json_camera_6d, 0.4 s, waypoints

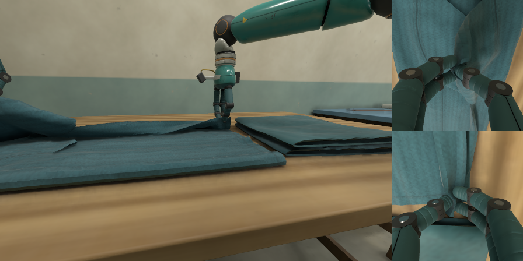R 85 -44 426, 1 97 26, -18 -25 95, 0, tips 0 -14 145, 12 2 146, -12 3 146. L -388 -62 243, 0 97 26, -18 -25 95, 0, tips 0 5 146, 12 -8 147, -12 -8 147. Base. Head 0 15. Camera 115, 0 -97 -26
{"right": {"position": [0.085, -0.044, 0.426], "rotation": [-0.984, 0.052, -0.172, -0.179, -0.251, 0.951], "gripper": 0.000, "thumb": [0.000, -0.014, 0.145], "index": [0.012, 0.002, 0.146], "middle": [-0.012, 0.003, 0.146]}, "left": {"position": [-0.388, -0.062, 0.243], "rotation": [-0.984, 0.041, -0.173, -0.178, -0.252, 0.951], "gripper": 0.000, "thumb": [0.000, 0.005, 0.146], "index": [0.012, -0.008, 0.147], "middle": [-0.012, -0.008, 0.147]}, "base": [0.000, 0.000, 0.000], "head": [-0.002, 0.260]}

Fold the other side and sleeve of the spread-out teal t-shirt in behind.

{"right": {"position": [0.085, -0.040, 0.425], "rotation": [-0.984, 0.052, -0.172, -0.179, -0.251, 0.951], "gripper": 0.000, "thumb": [0.000, -0.002, 0.140], "index": [0.012, -0.008, 0.142], "middle": [-0.012, -0.005, 0.142]}, "left": {"position": [-0.383, -0.028, 0.221], "rotation": [-0.984, 0.046, -0.172, -0.178, -0.250, 0.952], "gripper": 0.000, "thumb": [0.000, -0.010, 0.138], "index": [0.012, 0.004, 0.142], "middle": [-0.012, 0.002, 0.142]}, "base": [0.000, 0.000, 0.000], "head": [-0.005, 0.260]}
